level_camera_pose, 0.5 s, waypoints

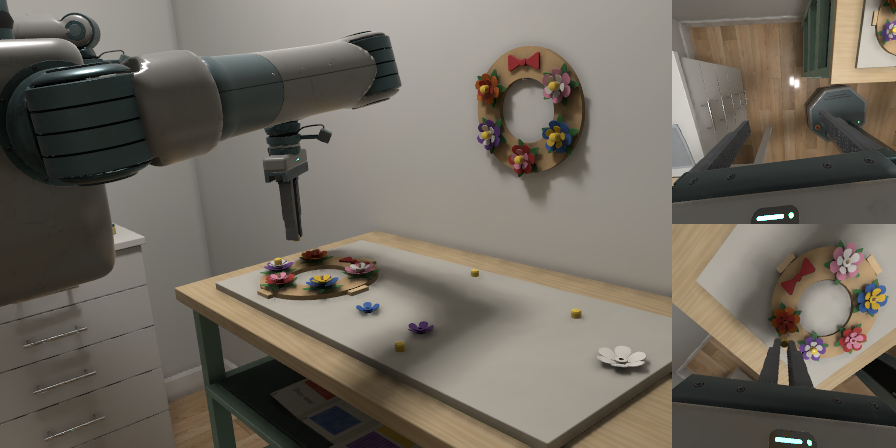R -116 313 1255, 0 100 0, -28 0 -96, 13. L -522 127 1357, 0 100 0, 67 0 -74, 128. Base. Camera 401, -2 23 97, 100 9 0
R471578564500600500472500404013 L369532589500600500567500426128 B500500500

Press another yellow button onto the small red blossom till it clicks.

R478580562500600500514500401000
